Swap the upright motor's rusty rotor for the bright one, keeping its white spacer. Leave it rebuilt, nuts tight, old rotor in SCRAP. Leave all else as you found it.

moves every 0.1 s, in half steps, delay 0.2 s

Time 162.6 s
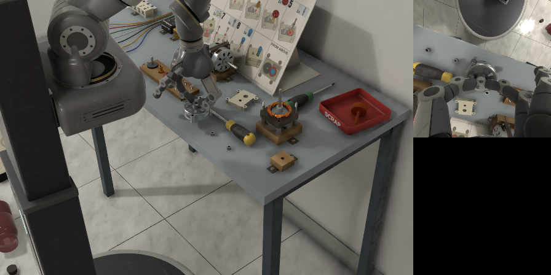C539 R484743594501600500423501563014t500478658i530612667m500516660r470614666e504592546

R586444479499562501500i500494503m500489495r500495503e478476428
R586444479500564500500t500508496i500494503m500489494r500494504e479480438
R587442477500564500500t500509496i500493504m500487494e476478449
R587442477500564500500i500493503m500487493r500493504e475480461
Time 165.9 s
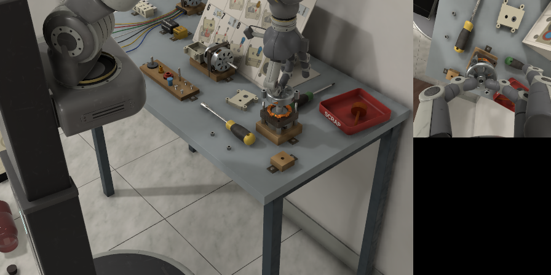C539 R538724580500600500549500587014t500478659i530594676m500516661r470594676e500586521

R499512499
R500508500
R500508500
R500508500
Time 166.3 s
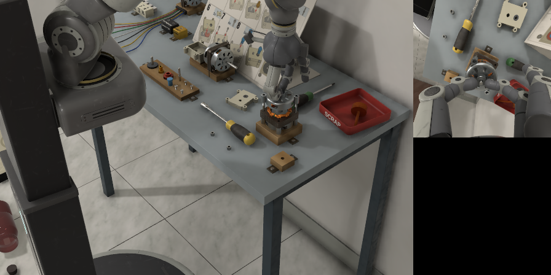C539 R538728580500600500549500587014t500479659i530594676m500516661r470594676e502588522

hold
hold
hold
R499512501
R500524500
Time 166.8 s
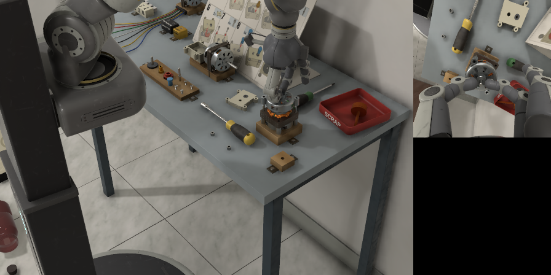C539 R538729580500600500549500587014t500478659i530594676m500516661r470594676e502589522

R500526500e514518501
R500522500
R500516500
R500512500
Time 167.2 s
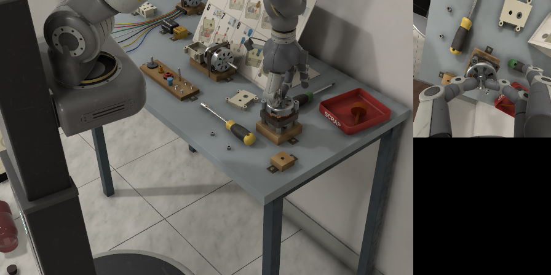C539 R538733580500600500549500587014t500478659i530594676m500516661r470594676e504591523

hold
hold
Rt500504498m500493497
Rt500499500m500499500
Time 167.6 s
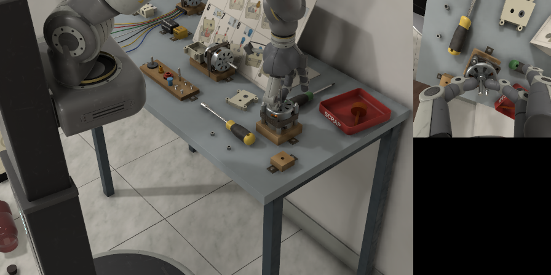C539 R538736580500600500549500587014t500479659i530594676m500516661r470594676e506593523

Rt500498500m500501500
Rt500497500m500503500
Rt500497500m500504500
Ri500502499m500504500r500502499
Rt500500499i500510495r500510495
Rt500502500i500519489r500516491
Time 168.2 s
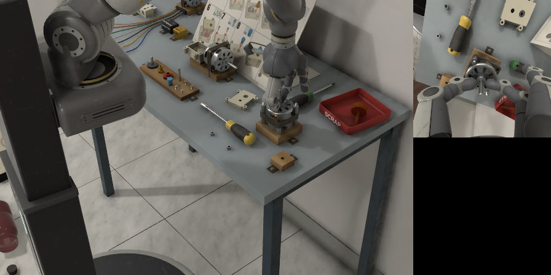C539 R538736580500600500549500587017t500477659i530594676m500517661r470594676e506593523

Rt500502500i500520488r500521488
Ri500519487r500516490
R500488500i500513490r500511493
R500468500i500508494r500509494
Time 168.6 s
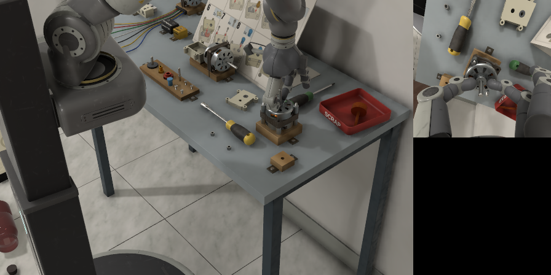C539 R538736580500600500549500587020t500477658i530610668m500520661r470608668e506593523

R496446498500496500500i500505496r500507495
R490430498500492500500r500504496
R470450500500476500500r500502498
R439498498500452500500i500501499e485488484
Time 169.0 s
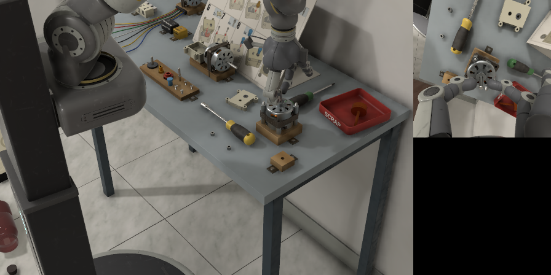C539 R538730580500600500549500587020t500477658i530623658m500520661r470623659e502589522

R418536496503436500500e499504487
R414548494503432500500e506506497
R412546496503430500500
R412546499503430503500
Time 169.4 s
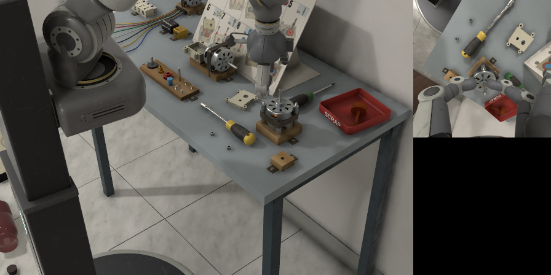C539 R526727580501600501518499598020t500477658i530624657m500520661r470625657e498584519

R412546496503432503500
R414546494503432500500
R421548496503438500500e521522532
R436554498501450501500
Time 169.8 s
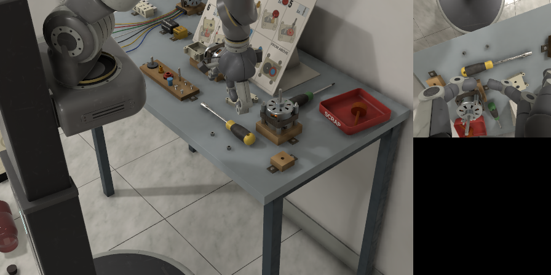C539 R507737579499600503466497594020t500477658i530624657m500520661r470625657e500586522

R460554498500466503500
R482544498501484501500
R494528500
R497512500500500500500
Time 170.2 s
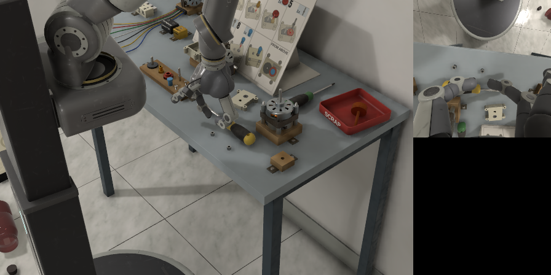C539 R493749578497600503432495573020t500477658i530624657m500520661r470625657e506593529

hold
R500500500
hold
hold
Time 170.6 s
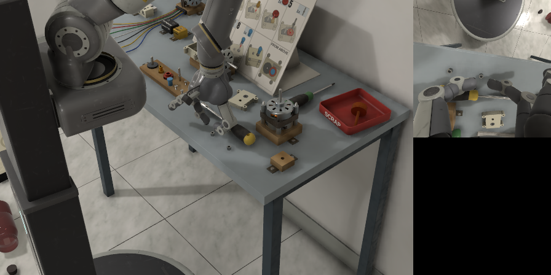C539 R492753578496600504431495572020t500477658i530624657m500520661r470625657e508596531

hold
R501518501
R501534501
R501534501
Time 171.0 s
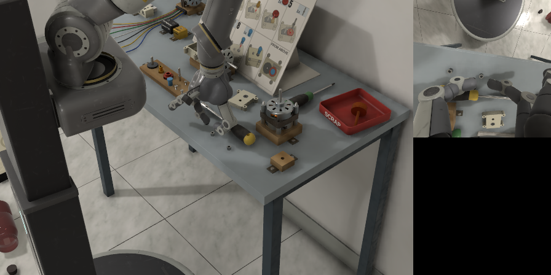C539 R493753578496600504431495572020t500477658i530624657m500520661r470625657e508596531

R500524500
R497512500
R500504500
hold
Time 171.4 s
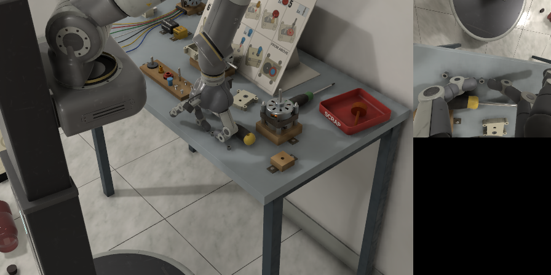C539 R493759578496600504431495572020t500477658i530624657m500520661r470625657e513603532

hold
Rt500504499m500495499
Rt500505499m500494499
hold
Rt500504500m500495500
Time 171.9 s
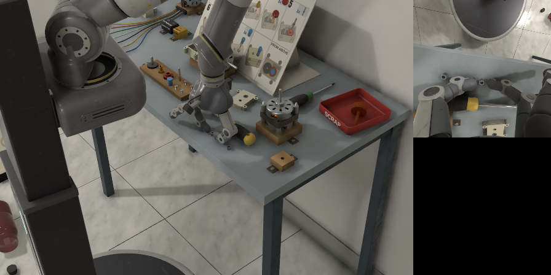C539 R493760578496600504431495572019t500478658i530624657m500520661r470625657e513604532

Rt500503500m500495500
Rt500503500
Rt500504500m500495500
Rt500500499m500499499
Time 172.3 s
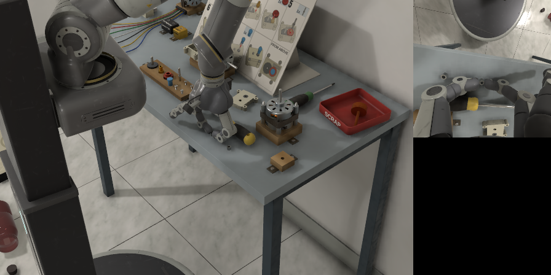C539 R493760578496600504431495572007t500482658i530624657m500513660r470625657e513604532

Rt500501498i500496504m500496497r500495504
Rt500501498i500493506r500493506
Rt500503498i500493506m500495498r500493506
R500496500t500503499i500492506r500492506
R500488500i500492506r500492506
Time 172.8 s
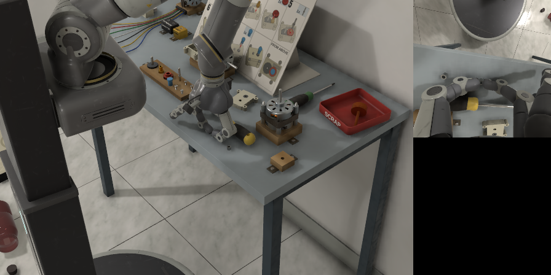C539 R493760578496600504431495572004t500483657i530622659m500511659r470621660e513604532

R500474500i500492506r500492506
R506460500t500503499i500492505r500492505
R530450503499498499500i500492505r500492505e468452486
R552442504499496499500e467454473
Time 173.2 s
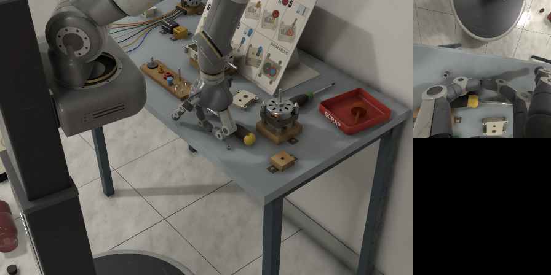C539 R493757578496600504431495572003t500484657i530612667m500510659r470612667e511600532

R570436506499494499500i500493504m500496498r500494503e469462460
R582434507496492498500e475472458
R586436508496490498500r500496502
R584438510497490497500
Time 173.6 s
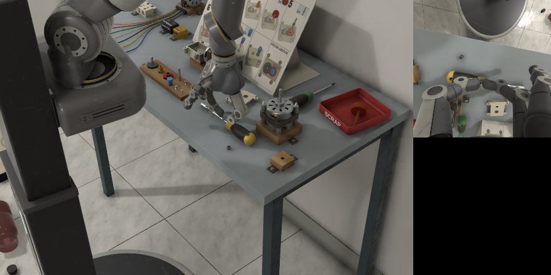C539 R503744579498600503429497570003t500484658i530604672m500510660r470604672e504590527

R580450508499492499500
R570468506499494499500
R545500502
R518524502499498499500
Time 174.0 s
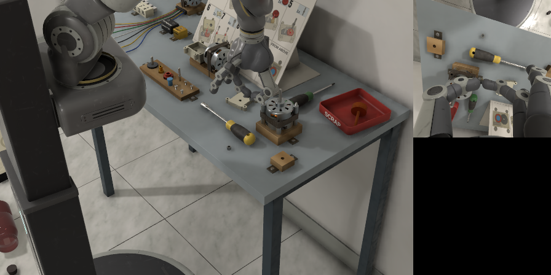C539 R521731581499600501424499565003t500484658i530601674m500510660r470601673e500587520

R504522502
hold
hold
hold
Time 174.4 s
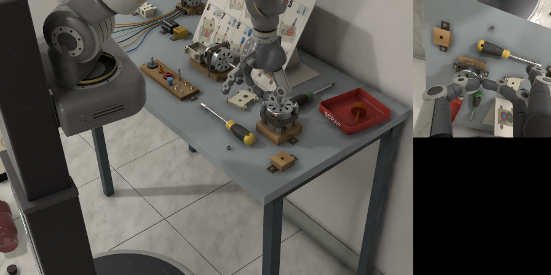C539 R527733581499600500423500564003t500484658i530601674m500510660r470601673e503590520

R500506500
R500510500
R500510500
R500508500
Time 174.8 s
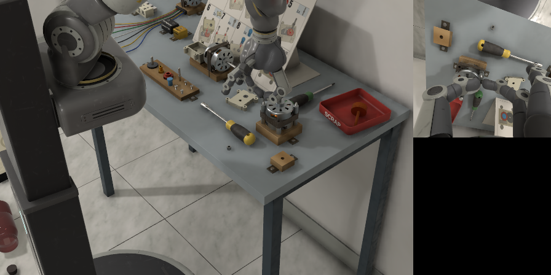C539 R527733581500600500423500564003t500484658i530601674m500510660r470601673e503590521

R500508500
R500506500
hold
hold
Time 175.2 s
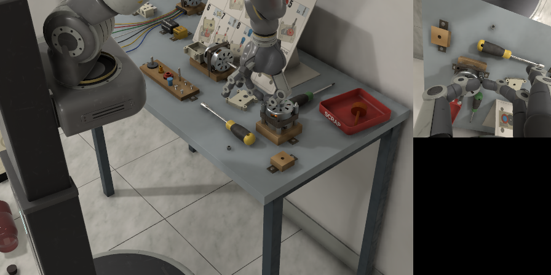C539 R527735581500600500423500564003t500484658i530601674m500510660r470601673e504591521

R500502500500538500500t500505498i500498501m500493497r500498501e500500503
R501502501500576500500i500496502r500496502
R501502501500590500500i500496502
R501502501500592500500i500496502r500496502e493490520
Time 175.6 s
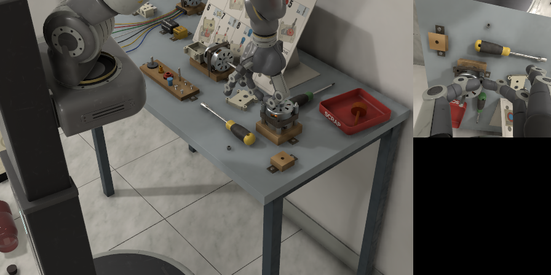C539 R527736581500600500437500577003t500484658i530600674m500510659r470600674e504591522

R501502501500592500500i500497501
R503502500500590500500
R501502499500590500500e493490522
R501502499500590500500
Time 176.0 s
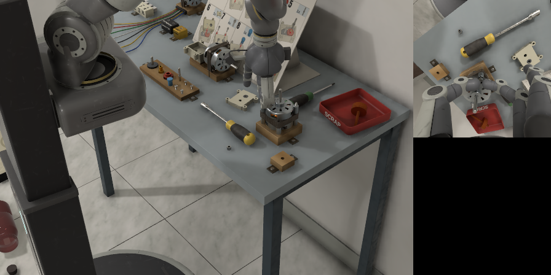C539 R528736582500600500500500600003t500484658i530595676m500510660r470596676e503589526

R501502499500590500500
R501502499500590500500e492490524
R501502499500592500500
R501502499500586500500
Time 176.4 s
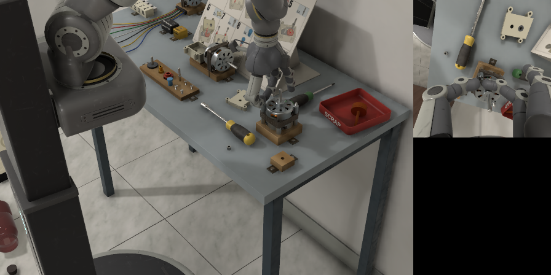C539 R528736582500600500563500577003t500484658i530595676m500510660r470596676e501586531

R500502500500552500500
R500502500
R500502500500502500500
hold
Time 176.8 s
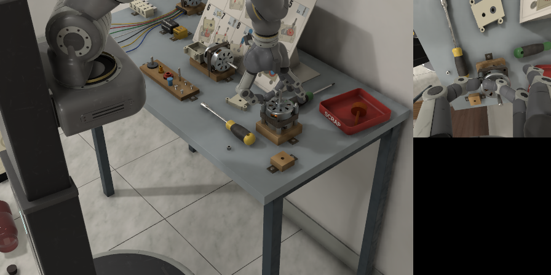C539 R528736581500600500593500538003t500484658i530595676m500510660r470596676e499584536

hold
R500502500500494500500t500504498m500494497r500499500
R500502500500484500500t500501499m500498499e503504492
R500502500500458500500t500499500m500501500r500501500
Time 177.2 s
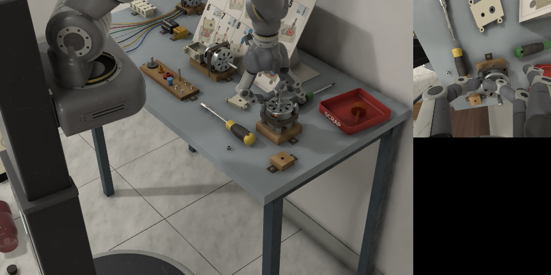C539 R528736581500600500593500538003t500484658i530595676m500510660r470596676e499584536

R499502501500430500500t500498500m500502500r500501500
R497502500500410500500t500497500m500503500e514514471
R497502500500398500500t500498500e518520460
R500500500500398500500t500499500
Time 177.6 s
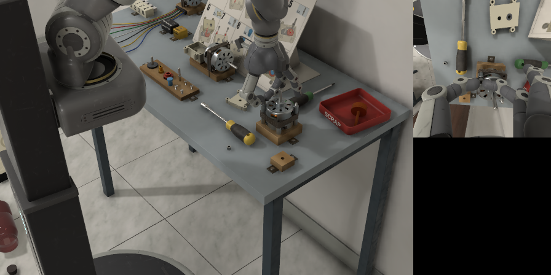C539 R528736582500600500571500570005t500483658i530595676m500511660r470596676e500585533

R500500500500400500500t500501500i500507497m500502500r500507497
R499500501500400500500i500512494r500512494e511516474
R497500500500400500500i500519489r500517490
R499500499500400500500t500501500i500516490r500514491
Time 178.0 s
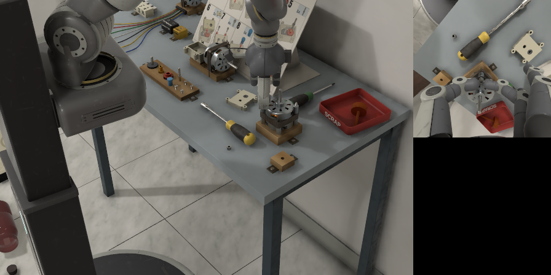C539 R528736582500600500501500600008t500482658i530598675m500514660r470599675e503589526

R497500500500400500500i500515489r500512491
R497500500500408500500i500511492r500512491e507512480
R500500500500444500500
R500500500500482500500i500504497
